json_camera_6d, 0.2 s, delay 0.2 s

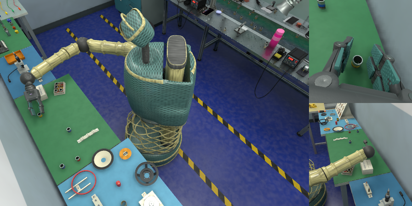R -770 58 1352, 31 95 -4, -93 29 -22, 41. Camera 1987, 1 -59 -81
{"arm": {"position": [-0.770, 0.058, 1.352], "rotation": [0.201, -0.107, -0.974, -0.930, 0.291, -0.224], "gripper": 0.041}}

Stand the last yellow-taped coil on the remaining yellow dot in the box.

{"arm": {"position": [-0.770, 0.058, 1.352], "rotation": [0.201, -0.106, -0.974, -0.930, 0.290, -0.224], "gripper": 0.018}}
